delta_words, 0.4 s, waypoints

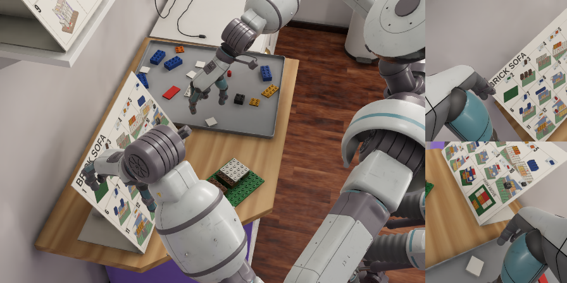R -11 1114 1148, 0 100 -1, -90 0 -43, 53, tips 21 8 153, 22 108 155, 9 54 93. L -189 880 630, 0 100 0, 87 0 -49, 119, tips 21 14 152, 30 -130 154, 6 -130 154. Base. Camera 1183, 0 75 66, 100 -1 0

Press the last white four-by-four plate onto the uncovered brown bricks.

R left 31 down 4 away 86 ccw 25 open 1t500500500m500500500 L right 0 tipaway 0
